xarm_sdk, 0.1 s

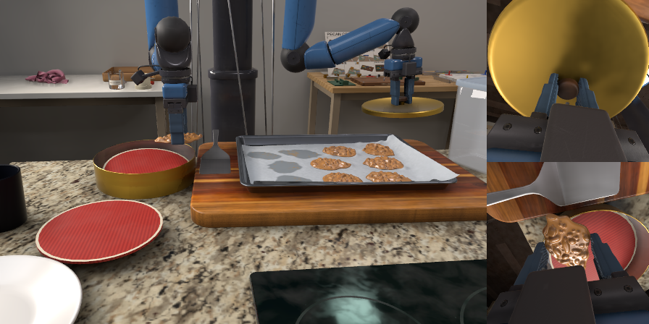R 421 -156 94, 1 1 -100, 100 -5 1, 67. L 185 489 115, 3 9 -99, 7 -99 -9, 30. Base. Camera 1324 -80 369, -93 8 -36, 8 100 0
right.set_servo_cartesian([420.7, -155.5, 94.0, 179.7, -0.7, 87.4])
right.set_gripper_position(602)
left.set_servo_cartesian([185.3, 489.3, 115.4, -174.7, -2.3, 3.8])
left.set_gripper_position(275)
base.move(0.0, 0.0, 0.0)

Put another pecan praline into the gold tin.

right.set_servo_cartesian([424.3, -218.7, 92.9, 179.7, 0.1, 94.1])
right.set_gripper_position(582)
left.set_servo_cartesian([185.3, 489.2, 115.7, -174.7, -2.3, 3.8])
left.set_gripper_position(1)
base.move(0.1, -0.1, 0.0)
